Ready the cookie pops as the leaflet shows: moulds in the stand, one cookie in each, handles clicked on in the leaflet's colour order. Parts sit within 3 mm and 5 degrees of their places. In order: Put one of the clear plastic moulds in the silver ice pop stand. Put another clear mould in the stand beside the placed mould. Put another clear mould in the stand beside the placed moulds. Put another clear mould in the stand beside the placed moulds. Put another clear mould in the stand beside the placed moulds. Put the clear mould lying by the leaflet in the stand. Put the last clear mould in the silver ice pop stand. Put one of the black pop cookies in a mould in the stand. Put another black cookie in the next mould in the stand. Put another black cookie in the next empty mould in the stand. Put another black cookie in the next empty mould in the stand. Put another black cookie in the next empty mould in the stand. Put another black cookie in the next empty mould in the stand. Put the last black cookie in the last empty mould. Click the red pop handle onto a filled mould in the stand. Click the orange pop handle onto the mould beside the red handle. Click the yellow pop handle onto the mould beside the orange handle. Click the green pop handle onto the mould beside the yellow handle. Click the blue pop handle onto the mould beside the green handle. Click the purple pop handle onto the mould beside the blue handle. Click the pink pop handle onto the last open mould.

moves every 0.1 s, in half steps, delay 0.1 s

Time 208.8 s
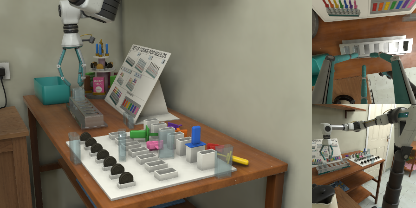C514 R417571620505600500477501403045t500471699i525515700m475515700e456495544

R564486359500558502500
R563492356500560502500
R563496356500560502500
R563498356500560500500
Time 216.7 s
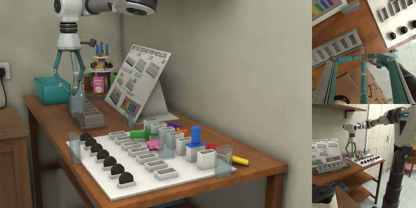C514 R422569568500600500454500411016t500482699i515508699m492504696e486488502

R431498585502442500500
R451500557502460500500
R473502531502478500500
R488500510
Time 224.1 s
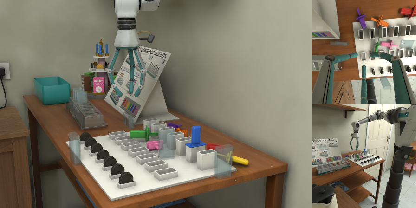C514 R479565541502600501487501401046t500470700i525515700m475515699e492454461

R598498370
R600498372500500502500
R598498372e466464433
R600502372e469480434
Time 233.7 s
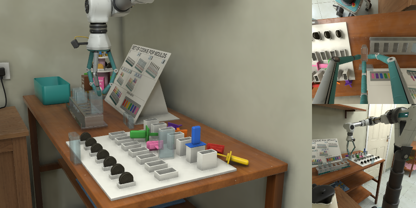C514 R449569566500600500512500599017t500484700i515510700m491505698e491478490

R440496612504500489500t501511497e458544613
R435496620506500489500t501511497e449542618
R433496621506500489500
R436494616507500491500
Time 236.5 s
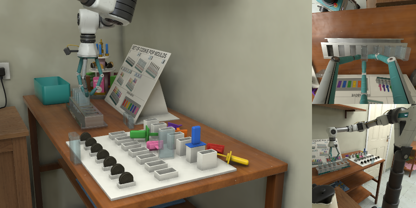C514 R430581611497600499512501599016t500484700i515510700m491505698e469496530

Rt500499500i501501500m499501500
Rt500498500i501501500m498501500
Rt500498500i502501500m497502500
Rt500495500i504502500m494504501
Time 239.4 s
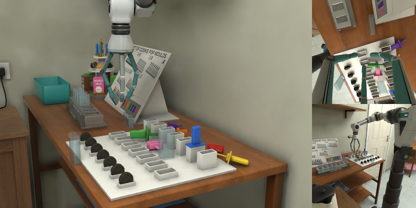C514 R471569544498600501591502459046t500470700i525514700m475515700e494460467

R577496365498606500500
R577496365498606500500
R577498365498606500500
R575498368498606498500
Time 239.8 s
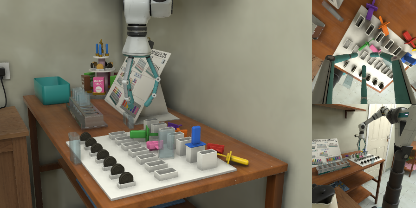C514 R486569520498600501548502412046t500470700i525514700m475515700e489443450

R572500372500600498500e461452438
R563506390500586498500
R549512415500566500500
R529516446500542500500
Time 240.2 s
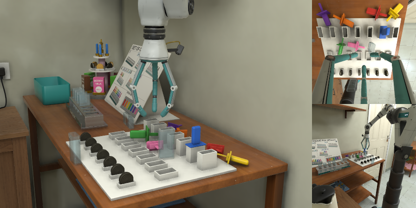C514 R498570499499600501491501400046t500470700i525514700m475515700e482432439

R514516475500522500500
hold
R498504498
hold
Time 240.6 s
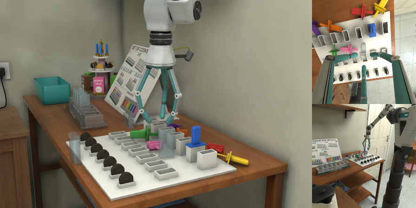C514 R502572494499600501477501403046t500470700i525514700m475515700e481432437

hold
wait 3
R497498505
hold
R497498505
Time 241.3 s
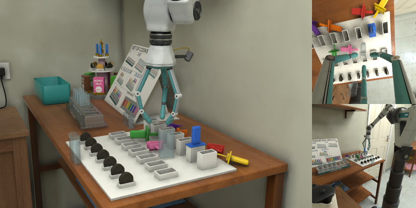C514 R501572494499600501477501403046t500470700i525514700m475515700e481432437

hold
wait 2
R498500502498498500500
R499506504
R499518504498498498500
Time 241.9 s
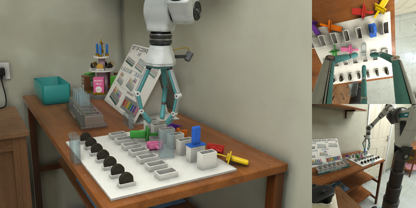C514 R501573494499600501477501403046t500470700i525514700m475515700e481432438

R496532503498498498500
R496542501
R498544502t500504500i497499500m503498500
R498536502t500510500i493496500m508496500
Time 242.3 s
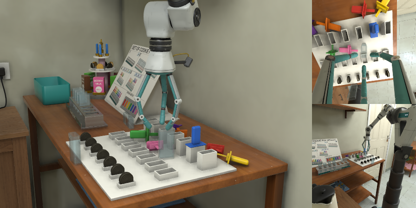C514 R502578495499600500479500402046t500470700i525514700m475515700e483435441

R496524501t500513500i489494500m511494500
R496512501t500512500i490494500m511494500
Ri495497500m505497500
Rt500503499i498498499m501499499
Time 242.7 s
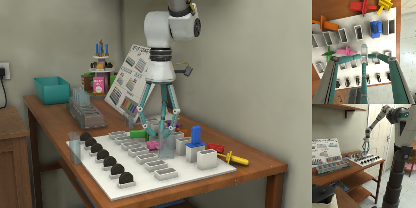C514 R502583495499600500479500402023t500483700i516510700m485509700e485438444

Rt500506498i493494497m505497498
Rt500509496i487491495m510494496
Rt500512496i485489494m512493495
Ri486488494m509495496
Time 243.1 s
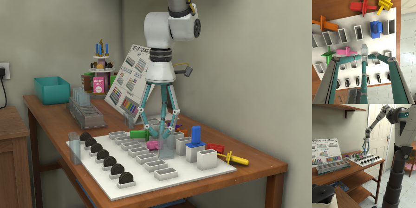C514 R502583495500600500479500402017t500485700i515511700m491505698e485438444

Rt500509497i489488495m506497498
Rt500507498i492490496m503499499
Ri492489496
Ri491489496
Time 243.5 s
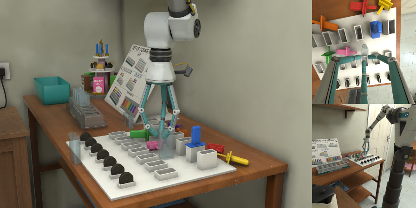C514 R502583495500600500479500402016t500485699i514511700m491505698e485438444

Rm504498499
R496488501
R496478501
R496456501500498500500
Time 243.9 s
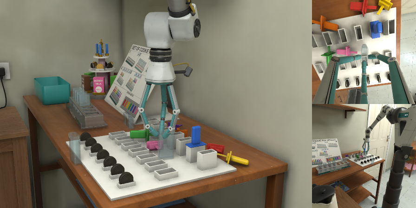C514 R502583495500600500479500402016t500485700i515511700m491505698e485438444

R493438505500492500500e483480472
R485420517500478500500
R473412531500458500500i491488496m504499499
R460420549500434500500
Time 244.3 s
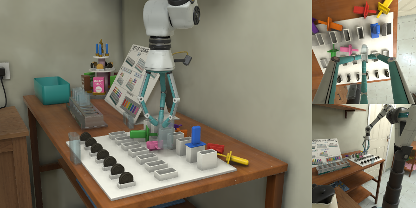C514 R501574496500600500484500401016t500485700i515511700m492505698e482433439

R448436566500414500500
R442462577500400502500
R439482581500392502500e525538530
R437494584500390502500t500509497i489488495m505498498e533552537
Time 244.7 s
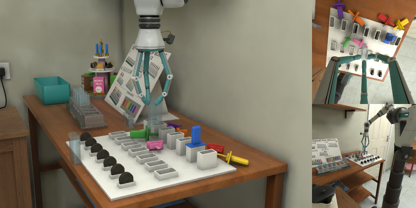C514 R493562506500600500530500405016t500484700i516510700m492505698e481431439

R437498586500388500500t500511496i488487494m506498497
R437498586500388500500t500512496i487486494m507497497
R435498584500388500500
R435498584502388500500i487487494
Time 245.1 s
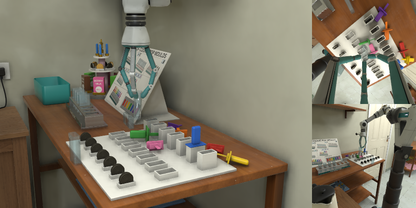C514 R483561521500600500584500445016t500485699i516510700m493505697e487439446

R435498584502388500500
R435498584502390500500
R435500582500390500500
R437502582500390500500
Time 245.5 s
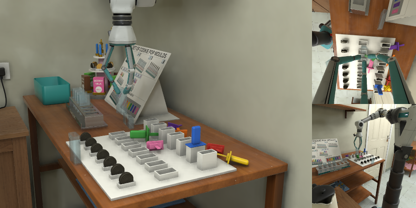C514 R471562536500600500599500511016t500485699i516510700m493505697e492450458

R437508582500388500500i486487494m505497498
R437514582502388500500
R436520580502390500500
R442524575502398500500
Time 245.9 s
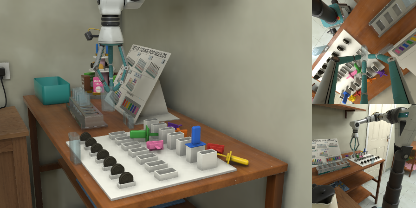C514 R461563550500600500570500571016t500485699i516510700m493505697e494464472

R448526566502410498500
R461522547502434498500
R474514529502458498500t501509498i488488495m501498500
R486506513500480500500t501507498i490489496m499500500
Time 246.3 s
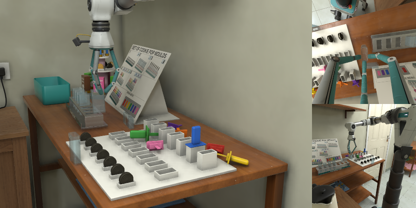C514 R451568563500600500521500598016t500485699i516510700m493505697e492477485

hold
Rt501509497i489489495m501500500
Ri488488495
hold
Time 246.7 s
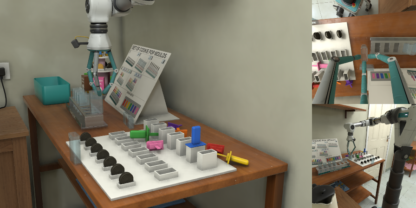C514 R450569564500600500512500599017t500485700i516510700m491506698e492479488

hold
Rt501509497i489489495m502498499
R497498496t501509497i489488495
R499498494t501509497i488488495m503498499
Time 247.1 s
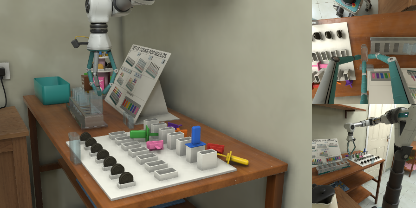C514 R450569564500600500513500599017t500485699i516510700m492506698e492479488

Rt501509497
Rt501510497
Rt501510497
Rt501509497
Rt501509497
R488496514502500498500e497502517
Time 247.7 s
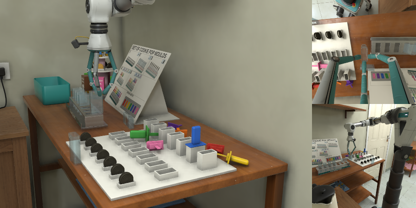C514 R450569564500600500513500599016t500485699i516510700m492505698e492479487

R473496543503500495500
R454496577507500491500
R440498603508500487500
R434498617508500485500
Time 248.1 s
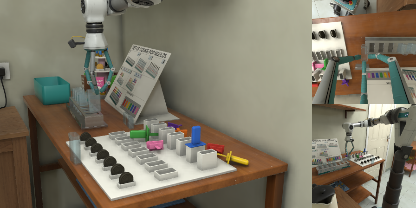C514 R446569573503600502513497599016t500485699i516510700m492505698e490482494

R433496619508500485500
R439496606508500488500t501510497i487487494m504498498
R450498586507500493500
R467504558
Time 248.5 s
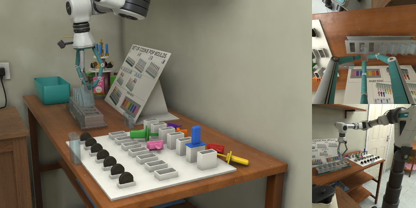C514 R435569593511599506512492599016t500485699i516510699m492505698e480492515

R483512531
R491516510t501510497i488487494m503499499
R491514497
R495510497499500504500
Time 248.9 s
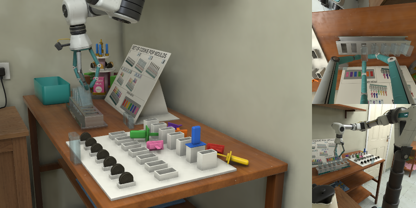C514 R432571599512599507512491599016t500485699i516510699m492505697e476494522

R506508501496500513500
R515510506491500520500
R521510507491500522500
R515506506493500517500
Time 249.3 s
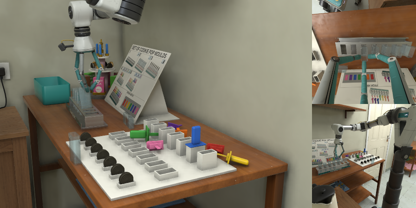C514 R433574600504600504512496599016t500485699i516510699m492505697e476495521

R509502503498500511500
hold
hold
R495496497500500500500
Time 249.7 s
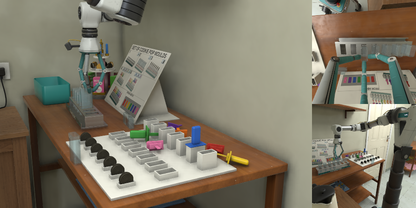C514 R434575600497600502513498599016t500485699i516510699m492505697e476495519

hold
R496502499
R498512498
R497522496
R497530496
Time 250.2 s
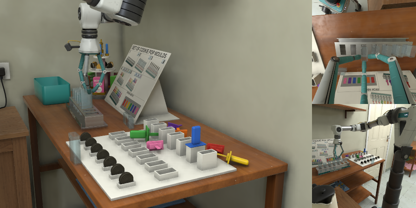C514 R434576600497600502513499599016t500485699i516510699m492505697e476496520

R497530496
R498526498
R498516498t500505499i494493498m501499500
R498506498t500501500i500500501m500500501
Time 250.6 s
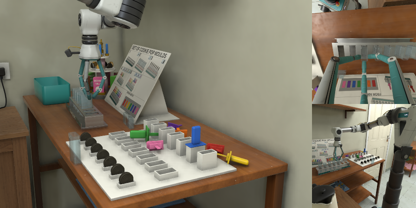C514 R434581600497600502513499599016t500485699i516510699m492505697e475498519

Rt500499500i501500500m499501500
Rt500498500i501500500m499501500
Ri501500499m498501499
Rt500498500i502501500m497502500
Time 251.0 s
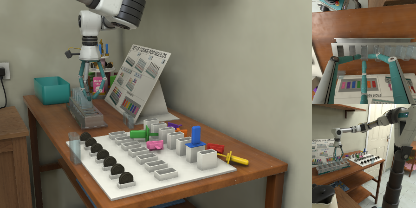C514 R434582600497600502513499599020t500482700i518511700m491506698e475498519

Rt500497500i503502500m496502500
Ri502501500m495503501
Rt500498500i501500500m494503501
Rt500499500i499499500
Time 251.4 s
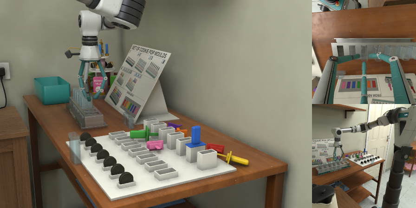C514 R434582600497600502513499599028t500479700i520513700m486509698e475498519

Rm496501501
hold
hold
R498488498
R500476498
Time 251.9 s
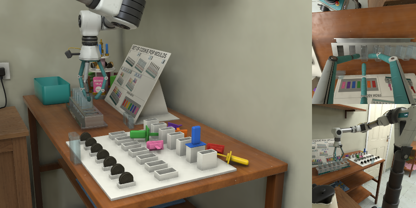C514 R434582600497600502513499599031t500478700i519512700m482510699e475498519

R507456495500504498500
R518440489499510496500t500499500i501500500m499501501
R547432480501526492500
R576438469504540489500t500499500m499501500
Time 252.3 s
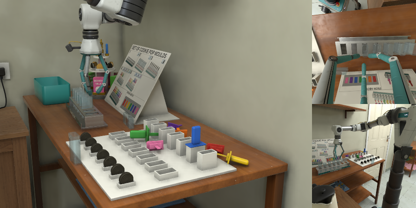C514 R437575599499600502516498599032t500478700i519512700m481511700e477496519

R603460458506552485500
R616490454507558483500
R608534455506556485500
R593568464506548487500
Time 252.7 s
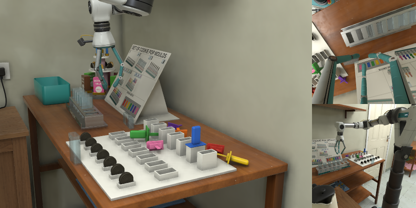C514 R455569593509600505546492589033t500477700i520512700m480512699e483489509

R568592472506536489500
R547592480505524491500
R524572486503514495500
R511546492
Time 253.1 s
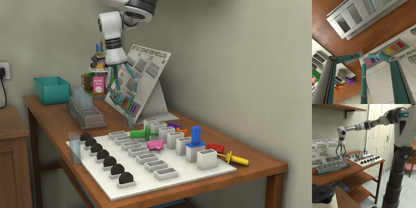C514 R468585589515599505563487577033t500477700i520512700m480512699e485491503

R501520496502502498500
hold
hold
R498498498
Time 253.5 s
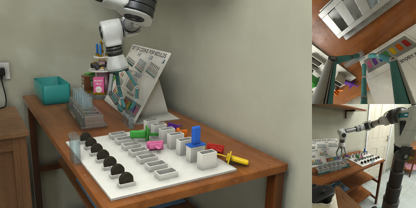C514 R469589588516599505564485575033t500477700i520512700m480512699e485492503

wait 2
R498500498
R496504499
R496514499502500500500
R496524499
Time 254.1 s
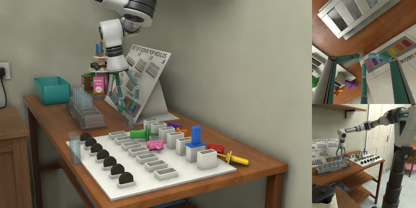C514 R469590588516598505564485575033t500477700i520512700m480512699e485493503

R498532498
R498536498
R498534498
R498530498
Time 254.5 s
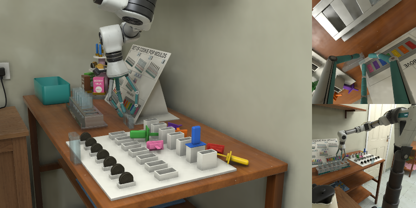C514 R469595588517598506564485575033t500477700i520512700m480512699e484495504

R498522498
R500516498
hold
R498502498
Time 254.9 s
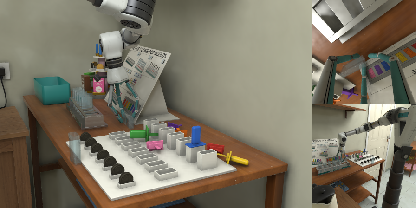C514 R469600588516598506564485575033t500477700i520512700m481511699e483497504

hold
Rt500506500i495497500m503499501
hold
Rt500506500i495497500m504498501
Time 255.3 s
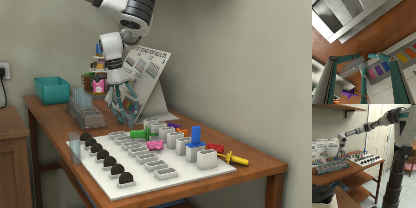C514 R469601588517598506564485575027t500480700i517510700m482510699e483497504

Rt500502499i498499499m502499499
R498492498
R498484498
R499468494
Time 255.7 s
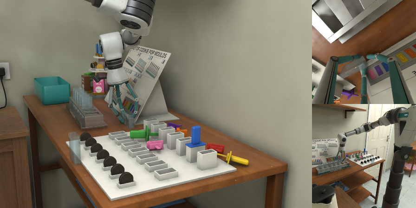C514 R469600588517598506564485575023t500482700i514508699m483510699e483497504

R501450492498500502500
R506434487497502507500
R507424481496500513500
R510422474495500517500
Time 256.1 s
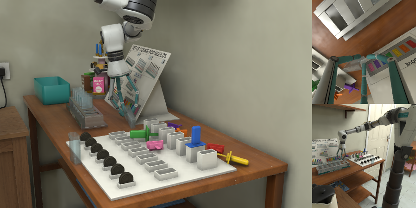C514 R470592587514599505565487575023t500482699i514508699m483510699e485494502

R513424467493500521500
R511432470493500519500
R510448474494500515500
R505466483495500509500
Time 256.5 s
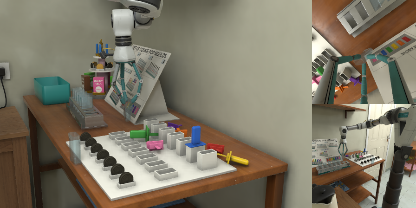C514 R471580582503600501565497576023t500482699i514508699m483510699e488487496

hold
R499492496498500502500m501498500
hold
hold
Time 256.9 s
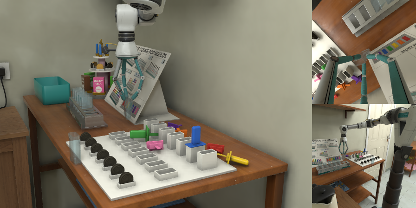C514 R472577580500600500566500576023t500482699i514508699m483510699e489485495

Rm502498499
Rt500504499i496498499m505496498
Ri496497499m506496498
Rt500505499i496497499
